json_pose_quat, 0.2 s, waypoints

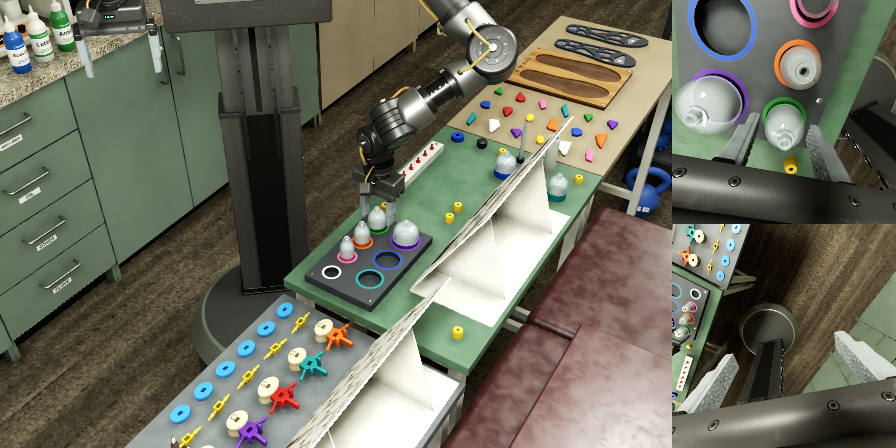R 365 -230 492, 0 0 -100, 0 -100 0, 110. L 321 247 54, 0 0 -100, -66 -75 0, 54. Base. Camera 1623 23 1125, -77 8 -64, 12 99 -2
{"right": {"position": [0.365, -0.230, 0.492], "rotation": [0.000, -1.000, 0.000, 0.000], "gripper": 0.110}, "left": {"position": [0.321, 0.247, 0.054], "rotation": [0.002, 0.935, -0.356, 0.001], "gripper": 0.054}, "base": [0.000, 0.000, 0.000]}

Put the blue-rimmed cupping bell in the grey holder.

{"right": {"position": [0.364, -0.230, 0.492]}, "left": {"position": [0.308, 0.274, 0.077], "rotation": [-0.003, 0.935, -0.356, 0.001], "gripper": 0.072}}
